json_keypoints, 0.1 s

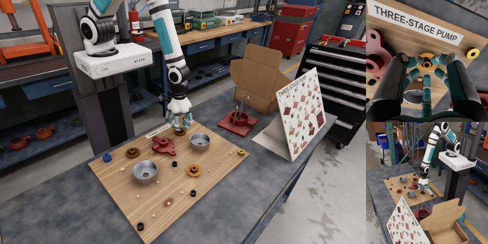R 479 123 53, 2 0 -100, 58 81 1, 37, tips 0 -26 147, 26 -8 147, 16 22 147, -16 21 147, -25 -8 147. Base. Camera 1030 -377 609, -59 56 -59, 68 73 1
{"arm": {"points": [476.8, 122.9, 173.4, 462.5, 100.3, 53.0, 495.7, 146.6, 53.9], "thumb": [0.0, -26.3, 146.7], "index": [26.2, -8.3, 146.5], "middle": [15.7, 21.5, 146.9], "ring": [-15.8, 21.4, 146.9], "little": [-25.1, -8.0, 146.7]}, "base": [0.0, 0.0, 0.000]}

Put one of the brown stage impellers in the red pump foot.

{"arm": {"points": [478.8, 123.9, 156.4, 465.7, 104.4, 36.3, 492.7, 143.3, 36.4], "thumb": [0.0, -21.3, 146.7], "index": [21.2, -7.3, 146.5], "middle": [12.7, 16.5, 146.9], "ring": [-12.8, 17.4, 146.9], "little": [-20.1, -7.0, 146.7]}, "base": [-0.1, 0.1, 0.000]}
